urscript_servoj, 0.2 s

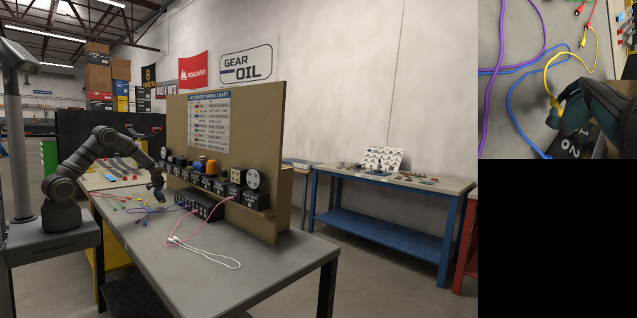R joints -10 34 4 98 24 28 -107, 537 136 911, 38 -32 -87, 1 94 -35, 4, tips 15 27 90, 15 49 92, 5 38 52. Torso joints 579. Base. Camera -21 -1176 1383, 64 76 -15, 77 -64 4
servoj([-0.1706, 0.5989, 0.0731, 1.7038, 0.4164, 0.4930, -1.8627])
rq_move(242)
set_thumb([0.015, 0.027, 0.090])
set_index([0.015, 0.049, 0.092])
set_middle([0.005, 0.038, 0.052])
set_torso([0.579])
set_base([0.000, 0.000, 0.0000])

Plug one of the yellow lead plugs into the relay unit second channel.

servoj([-0.1693, 0.5996, 0.0741, 1.7039, 0.4171, 0.4926, -1.8642])
rq_move(255)
set_thumb([0.015, 0.034, 0.088])
set_index([0.017, 0.042, 0.088])
set_middle([0.005, 0.037, 0.053])
